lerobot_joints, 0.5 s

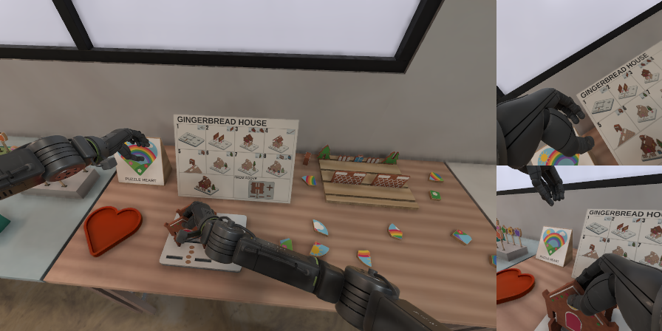R joints 33 5 -74 97 -4 -53 93, 419 214 157, 3 67 -74, 98 12 14, 3, tips 13 29 104, 18 45 106, 4 44 105, -11 40 102, -24 41 92. L joints 81 85 -95 114 45 -22 59, 542 342 301, 38 -25 -89, -92 3 -40, 29, tips 13 -18 104, 18 -60 105, 4 -60 105, -11 -60 102, -23 -62 92. Torso joints 891. Base. Camera 133 10 701, 69 6 -72, 9 -100 0
{"right_j1.pos": 33.1, "right_j2.pos": 4.6, "right_j3.pos": -74.4, "right_j4.pos": 97.3, "right_j5.pos": -3.8, "right_j6.pos": -52.6, "right_j7.pos": 93.1, "right_grip.pos": 4, "right_thumb_x.pos": 13.1, "right_thumb_y.pos": 28.6, "right_thumb_z.pos": 104.1, "right_index_x.pos": 18.1, "right_index_y.pos": 45.1, "right_index_z.pos": 106.0, "right_middle_x.pos": 3.9, "right_middle_y.pos": 44.2, "right_middle_z.pos": 104.9, "right_ring_x.pos": -10.6, "right_ring_y.pos": 40.3, "right_ring_z.pos": 102.1, "right_little_x.pos": -23.5, "right_little_y.pos": 40.6, "right_little_z.pos": 92.1, "left_j1.pos": 81.4, "left_j2.pos": 85.2, "left_j3.pos": -94.5, "left_j4.pos": 114.1, "left_j5.pos": 44.9, "left_j6.pos": -21.9, "left_j7.pos": 58.7, "left_grip.pos": 36, "left_thumb_x.pos": 12.8, "left_thumb_y.pos": -18.2, "left_thumb_z.pos": 104.3, "left_index_x.pos": 17.7, "left_index_y.pos": -59.6, "left_index_z.pos": 105.4, "left_middle_x.pos": 3.8, "left_middle_y.pos": -59.8, "left_middle_z.pos": 105.1, "left_ring_x.pos": -10.7, "left_ring_y.pos": -60.3, "left_ring_z.pos": 102.4, "left_little_x.pos": -23.4, "left_little_y.pos": -62.5, "left_little_z.pos": 92.2, "t1.pos": 890.5, "forward.pos": 0.0, "left.pos": 0.0, "turn_left.pos": 0.0}

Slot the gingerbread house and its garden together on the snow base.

{"right_j1.pos": 33.0, "right_j2.pos": 4.7, "right_j3.pos": -75.1, "right_j4.pos": 96.0, "right_j5.pos": -4.6, "right_j6.pos": -51.2, "right_j7.pos": 94.1, "right_grip.pos": 0, "right_thumb_x.pos": 11.5, "right_thumb_y.pos": 41.5, "right_thumb_z.pos": 99.5, "right_index_x.pos": 16.7, "right_index_y.pos": 36.8, "right_index_z.pos": 102.8, "right_middle_x.pos": 3.9, "right_middle_y.pos": 43.8, "right_middle_z.pos": 104.7, "right_ring_x.pos": -9.8, "right_ring_y.pos": 36.6, "right_ring_z.pos": 100.2, "right_little_x.pos": -23.5, "right_little_y.pos": 40.5, "right_little_z.pos": 92.1, "left_j1.pos": 81.5, "left_j2.pos": 85.2, "left_j3.pos": -94.5, "left_j4.pos": 114.1, "left_j5.pos": 45.0, "left_j6.pos": -21.9, "left_j7.pos": 58.7, "left_grip.pos": 36, "left_thumb_x.pos": 12.9, "left_thumb_y.pos": -18.1, "left_thumb_z.pos": 104.3, "left_index_x.pos": 17.7, "left_index_y.pos": -60.4, "left_index_z.pos": 105.2, "left_middle_x.pos": 3.8, "left_middle_y.pos": -59.6, "left_middle_z.pos": 104.8, "left_ring_x.pos": -10.7, "left_ring_y.pos": -60.3, "left_ring_z.pos": 102.4, "left_little_x.pos": -23.4, "left_little_y.pos": -62.7, "left_little_z.pos": 92.2, "t1.pos": 890.3, "forward.pos": 0.1, "left.pos": -0.1, "turn_left.pos": 0.0}
